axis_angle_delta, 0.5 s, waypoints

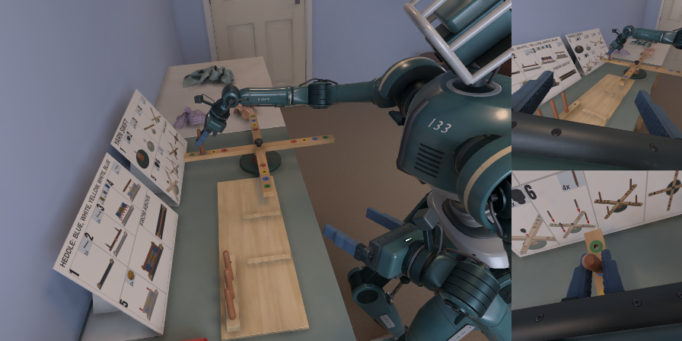R 674 -487 126, 64 -3 -77, -4 -100 0, 14. L 337 208 309, 54 -84 -7, -82 -51 -25, 110. Base. Camera 519 696 786, -3 -82 -57, -99 9 -8

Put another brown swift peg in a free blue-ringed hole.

right position: 0.0 0.0 0.0; rotation: -0.70 -0.47 0.54 0.2; gripper: 3.2
base: 0.0 0.0 0.0
